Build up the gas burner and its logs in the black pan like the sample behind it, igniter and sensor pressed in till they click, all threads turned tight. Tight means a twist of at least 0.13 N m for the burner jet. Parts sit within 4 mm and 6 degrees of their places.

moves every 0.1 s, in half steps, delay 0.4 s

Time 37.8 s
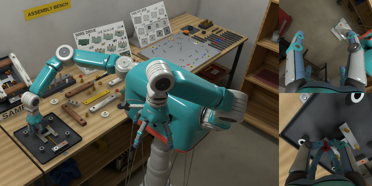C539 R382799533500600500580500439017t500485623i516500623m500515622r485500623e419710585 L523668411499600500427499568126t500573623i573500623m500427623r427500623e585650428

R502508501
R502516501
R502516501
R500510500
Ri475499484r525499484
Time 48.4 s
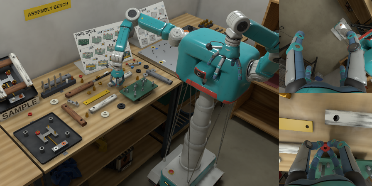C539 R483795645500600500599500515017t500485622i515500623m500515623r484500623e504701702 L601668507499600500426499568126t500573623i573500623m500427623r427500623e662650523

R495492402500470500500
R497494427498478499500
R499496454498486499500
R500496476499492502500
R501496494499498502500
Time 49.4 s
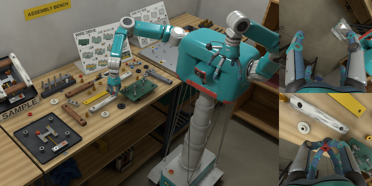C539 R481784606500600499585500553017t500485622i515500623m500515623r484500623e495705673 L600668506499600500426499568126t500573623i573500623m500427623r427500623e662650523

B519500495
B531500492
B541500490
B551500487
B557500486
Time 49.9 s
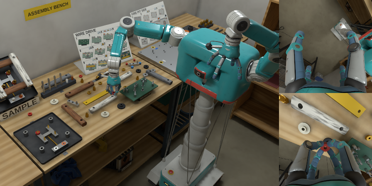C539 R480783605500600499586501552017t500485622i515500623m500515623r484500623e494705672 L599668506499600500427499568126t500573623i573500623m500427623r427500623e661650522

B560499485
B560498485
B558498489
B551498493
B543497495
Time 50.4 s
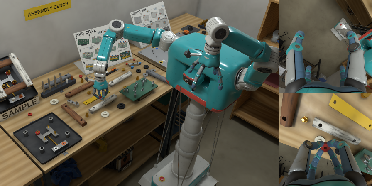C539 R460784592500600499588500548017t500485622i515500623m500515623r484500623e480705660 L574668487499600500430499571126t500573623i573500623m500427623r427500623e640650503

B533497499
B520496508
B509496513
B510496512
Ri476499485m500475485 B521497509
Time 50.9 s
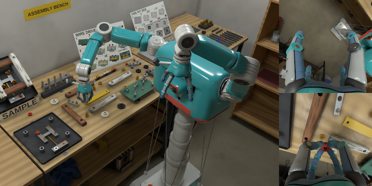C539 R439784584500600499591500541017t500485622i515500623m500515623r484500623e463705649 L545668470499600500435499576126t500573623i573500623m500427623r427500623e612650481

B533497514
B543499522
B551500528
B557501528
B561502526
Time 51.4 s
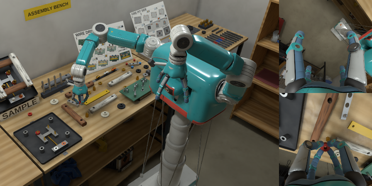C539 R433783578499600499591501542017t500485622i515500623m500515623r484500623e455705643 L541667465498600499435499576126t500573623i573500623m500427623r427500623e604650474

B560503525
B556504523
B550505517
Ri476499485r525499484 B541505507
B529506497
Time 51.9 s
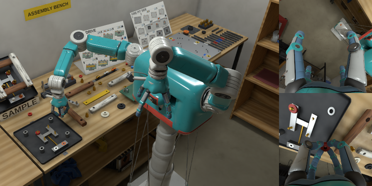C539 R409783548500600499588501547017t500485622i515500623m500515623r484500623e430705617 L523668442499600500430500572126t500573623i573500623m500427623r427500623e587650457

B516506493
hold
hold
hold
hold
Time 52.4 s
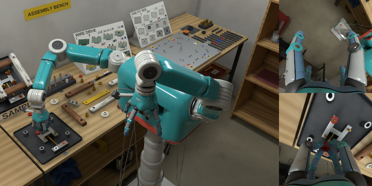C539 R394784522500600499585500553017t500485622i515500623m500515623r484500623e409705591 L514668424499600500426499567126t500573623i573500623m500427623r427500623e578650442

hold
hold
hold
hold
hold
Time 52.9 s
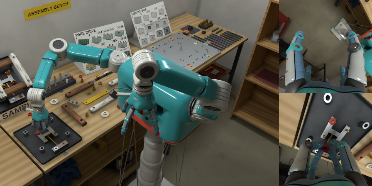C539 R394784524500600499586500552017t500485622i515500623m500515623r484500623e409705591 L513668424499600500427499568126t500573623i573500623m500427623r427500623e575650440

hold
R502514496 B500500500
R501530492i476499485r525499484
R500536489i476499485r525499484
R500530489i476499485r525499484
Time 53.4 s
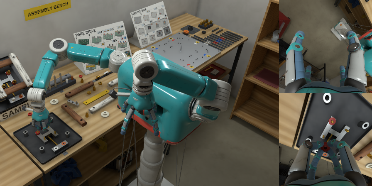C539 R394784524500600499586500551017t500485622i515500623m500515623r484500623e409705592 L513668424499600500427499568126t500573623i573500623m500427623r427500623e575650440

R501518494i476499485r525499484
Ri476499485r525499484
Ri476499485r525499484
Ri476499485r525499484
R501498503i476499485r525499484
